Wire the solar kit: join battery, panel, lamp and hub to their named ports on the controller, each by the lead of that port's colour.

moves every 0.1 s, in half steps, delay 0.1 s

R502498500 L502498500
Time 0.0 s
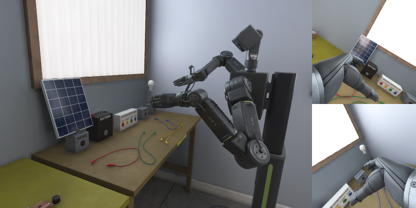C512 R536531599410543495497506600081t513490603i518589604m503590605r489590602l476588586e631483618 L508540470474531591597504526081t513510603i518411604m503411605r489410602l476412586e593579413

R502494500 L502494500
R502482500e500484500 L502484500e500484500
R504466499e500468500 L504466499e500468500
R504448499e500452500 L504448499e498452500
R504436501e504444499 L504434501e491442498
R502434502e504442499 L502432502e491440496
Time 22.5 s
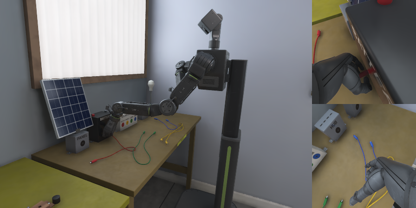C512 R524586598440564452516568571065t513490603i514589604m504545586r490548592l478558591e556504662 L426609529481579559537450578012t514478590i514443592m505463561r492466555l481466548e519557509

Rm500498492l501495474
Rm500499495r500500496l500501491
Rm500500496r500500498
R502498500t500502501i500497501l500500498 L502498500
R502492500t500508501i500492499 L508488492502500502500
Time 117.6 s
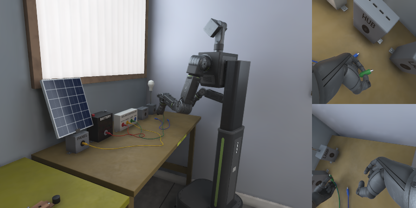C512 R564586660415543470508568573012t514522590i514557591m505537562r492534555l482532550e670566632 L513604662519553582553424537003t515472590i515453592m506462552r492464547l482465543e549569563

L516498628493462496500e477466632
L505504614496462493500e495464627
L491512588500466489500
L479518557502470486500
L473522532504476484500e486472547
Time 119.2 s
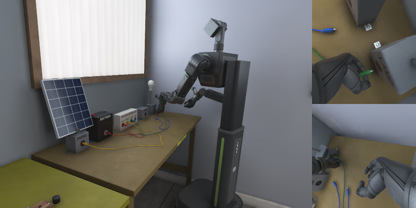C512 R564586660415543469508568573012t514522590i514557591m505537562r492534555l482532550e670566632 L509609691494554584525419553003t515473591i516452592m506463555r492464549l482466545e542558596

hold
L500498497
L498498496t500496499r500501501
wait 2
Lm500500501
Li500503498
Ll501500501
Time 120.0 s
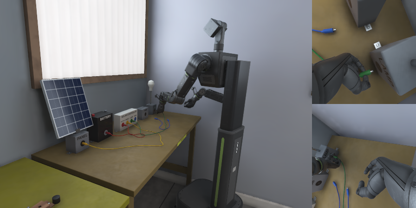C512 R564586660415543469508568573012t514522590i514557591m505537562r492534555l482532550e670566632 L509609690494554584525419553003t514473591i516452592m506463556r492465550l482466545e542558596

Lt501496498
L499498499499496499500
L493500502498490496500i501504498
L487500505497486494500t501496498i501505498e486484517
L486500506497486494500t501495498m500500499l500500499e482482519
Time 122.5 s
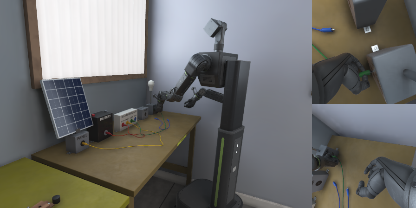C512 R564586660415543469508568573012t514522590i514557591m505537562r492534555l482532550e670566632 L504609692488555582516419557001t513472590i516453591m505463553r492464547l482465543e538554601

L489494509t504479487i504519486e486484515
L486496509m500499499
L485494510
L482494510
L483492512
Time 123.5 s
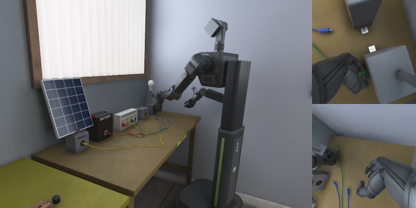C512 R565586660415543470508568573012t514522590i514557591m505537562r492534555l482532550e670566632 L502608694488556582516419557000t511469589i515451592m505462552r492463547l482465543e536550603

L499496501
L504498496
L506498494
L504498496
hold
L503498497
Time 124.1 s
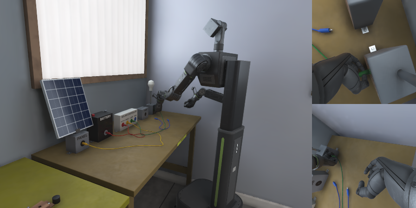C512 R564586660415543469508568572012t514522590i514557591m505537562r492534555l482532550e670566632 L502609693488555582516419557000t513470590i515452592m505462552r492463547l482465543e536552602

hold
Lt504484491i504518489
Lt503489494i503514493m500500499l500499499
Lt503491495i502512494
hold
Lm500500501
hold
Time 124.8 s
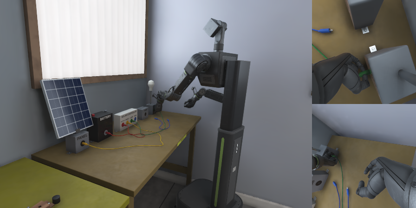C512 R564586660415543469508568573012t514522590i514557591m505537562r492534555l482532550e670566632 L503609693489555582516419557001t514471590i516452592m505462551r492463547l481464542e536552601

Lt502488494i501514492l501500501
L499498499t502489495i501513493m500501501r500501501
L496498502t501496498i500505496m500501504r500502503l500500502
L493498502t500504501i499495499m500502507r500502506l501502505
L494498503t501507500i499491499m500500505r500502507l500502504
Lt501508501i498491500m500500505
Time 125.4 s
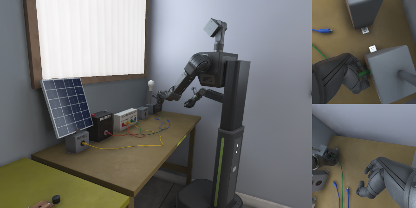C512 R565586660415543469508568573012t514522590i514557591m505537562r492534555l482532550e670566632 L502609693489555582516419557002t513472590i516451592m505463556r492465549l482465544e536552602

Lm500500504r500500504l500500501
Lt500502500i500498500l500500501
Lm500500504
Li500501500l500500501
Lt500499500m499499503l500501502
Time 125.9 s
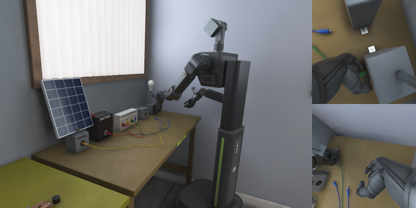C512 R564586660415543469508568573012t514522590i514557591m505537562r492534555l482532550e670566632 L502608693488555582516419557013t514479591i514442591m506464561r492466556l482466548e536551602

Lm499499503
L501498499
L504492487499504501500m500499503
L508482474500508503500
L517472459500512506500m500500501
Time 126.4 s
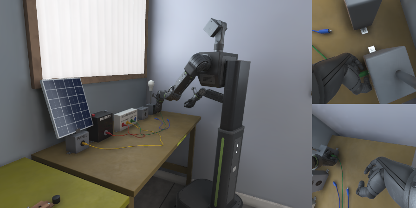C512 R564586660415543469508568573012t514522590i514557591m505537562r492534555l482532550e670566632 L502608693489555582517419557012t514478591i514443592m505463563r492466556l482467550e536552602

L528462450502516507500m500500499
L551452443503522508500
L568446443503528511500e495534415
L569450442507534515500m500500499
L561458442510536518500
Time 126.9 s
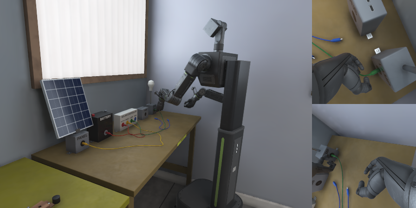C512 R564586660415543469508568573012t514522590i514557591m505537562r492534555l482532550e670566632 L509600684496554584528420553012t514478591i514443592m505463563r492466556l482467550e535559587

L551468441512538519500
L545474441512538519500
L541476442512538519500e481502413
L541476442512538519500
L541474445512540519500
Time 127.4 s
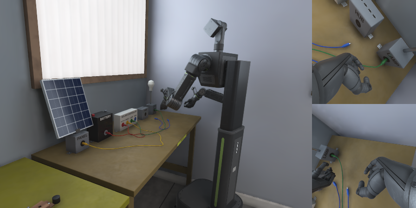C512 R564586660415543469508568573012t514522590i514557591m505537562r492534555l482532550e670566632 L520593672511549587551422537012t514478591i514443592m505463562r492466556l482467550e533562569

L541474445512538519500
L541476445512538519500
L538478448513536518500
L533480457510530515500
L526484467509522511500e482480455
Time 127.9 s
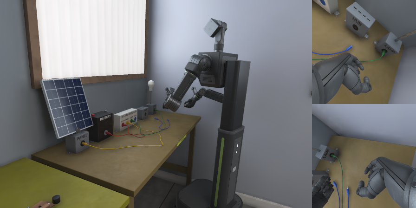C512 R564586660415543469508568573012t514522590i514557591m505537562r492534555l482532550e670566632 L529588661528544585569429514012t514478591i514443592m505463562r492466556l482467550e529560552

L516490480504514507500e487486473
hold
hold
hold
B499499499
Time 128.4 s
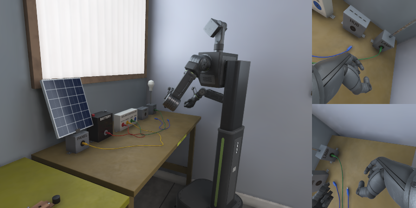C512 R564586660415543469508568573012t514522590i514557591m505537562r492534555l482532550e670566632 L532586656535543583573432504012t514478591i514443592m505463562r492466556l482467550e527558546

B494494492
B483485478
B471475462
B461467451
B455463445
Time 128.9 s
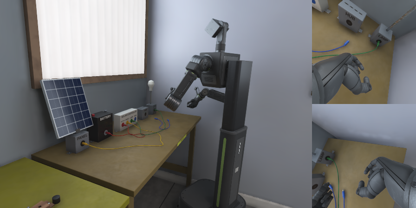C512 R575587662414543474513568572012t514522590i514557591m505537562r492534555l482532550e681566628 L543587660540543581573432500012t514478591i514443592m505463562r492466556l482467550e533558551

B455462444
B460466449
B469473459
B480483474
hold
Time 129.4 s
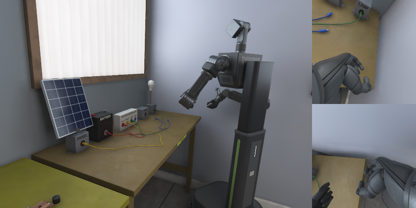C512 R619586664410542490525568569012t514522590i514557591m505537562r492534555l482532550e714566612 L587586668553543573573433487012t514478591i514443592m505463562r492466556l482467550e555558563

hold
hold
hold
hold
hold
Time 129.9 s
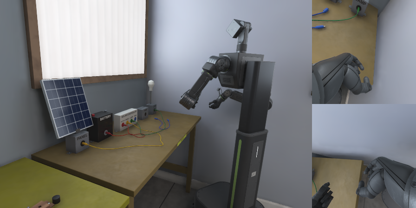C512 R621587664410543492527568568012t514522590i514557591m505537562r492534555l482532550e717566610 L589586669555543572572432486012t514478591i514443592m505463562r492466556l482467550e557558564

hold
hold
hold
L485502494500494504500
L471504486500488512500
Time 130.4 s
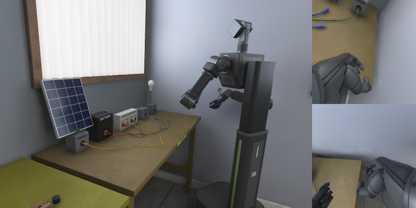C512 R622586664410543492526568568012t514522590i514557591m505537562r492534555l482532550e717566610 L590586668555543572572432486012t514478591i514443592m505463562r492466556l482467550e557558564

L450508479500480521500
L432512474502474526500
L421516470501470530500e503498470
L414518469501468532500e516506467
L412516470500466534500e534516466
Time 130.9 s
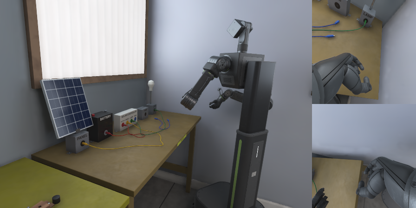C512 R622586664410543492526568568012t514522590i514557591m505537562r492534555l482532550e717566610 L579588665539549578582442496012t514478591i514443592m505463562r492466556l482467550e557557559

L412518470498466533500e558528466
L408520468496464532500e575534471
L405522466493464530500e581536481
L398524465486464529500e576534494
L394528465480464523500e563528510
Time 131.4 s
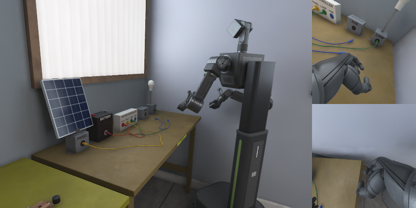C512 R622586664410543492526568568012t514522590i514557591m505537562r492534555l482532550e717566610 L561592660511555583591460515012t514478591i514443592m505463562r492466556l482467550e568562553

L393530466474464518500e558526527
L395528467470464513500e557526545
L400528470467466507500e554526559
L405528473464468503500e545522572
L408528472462470499500e526512581
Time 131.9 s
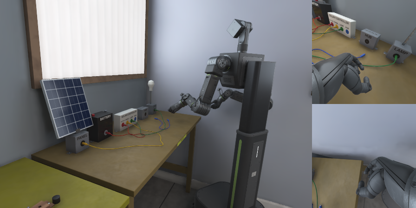C512 R622586664410543492526568568012t514522590i514557591m505537562r492534555l482532550e717566610 L535599652481569570587479544012t514478591i514443592m505463562r492466556l482467550e580568558

L409528475460470498500
L411528476462472498500
L414526478464472499500e484492583
L429522479470476497500e494492577
L447516484476482498500e501494564
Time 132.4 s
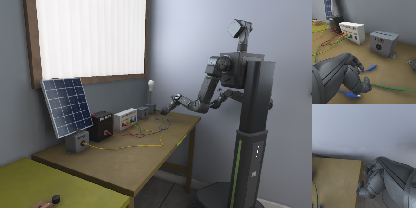C512 R622586664410543492526568568012t514522590i514557591m505537562r492534555l482532550e717566610 L516605646470584544576493565012t514478591i514443592m505463562r492466556l482467550e580568573

L471508491e500494541
hold
hold
hold
hold
